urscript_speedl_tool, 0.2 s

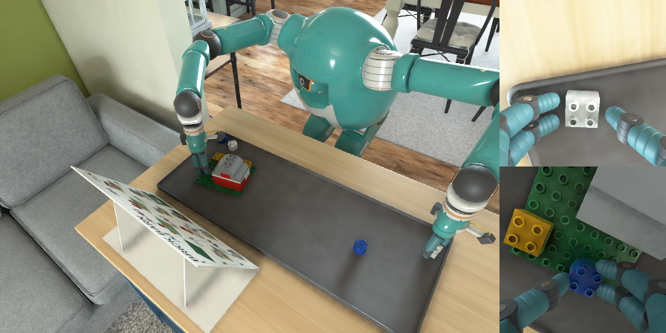R -208 734 712, 1 100 -3, 8 -3 -100, 21, tips 0 -19 145, 12 20 146, -12 19 146. L 391 742 405, 0 100 0, -76 1 -64, 43, tips 0 31 145, 12 -30 146, -12 -30 146. Base. Camera 775, -6 72 69, 100 8 0

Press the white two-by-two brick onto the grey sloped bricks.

speedl(in_tool([0.000, -0.001, 0.005, 0.00, 0.00, 0.00]), a=5) # right
rq_move(242) # right
set_thumb([0.000, 0.000, 0.000]) # right
set_index([0.000, 0.000, 0.000]) # right
set_middle([0.000, 0.000, 0.000]) # right
speedl(in_tool([0.000, 0.002, 0.002, 0.00, 0.00, 0.00]), a=5) # left
rq_move(166) # left
set_thumb([0.000, 0.000, 0.000]) # left
set_index([0.000, 0.000, 0.000]) # left
set_middle([0.000, 0.000, 0.000]) # left
set_base([0.000, 0.000, 0.00])
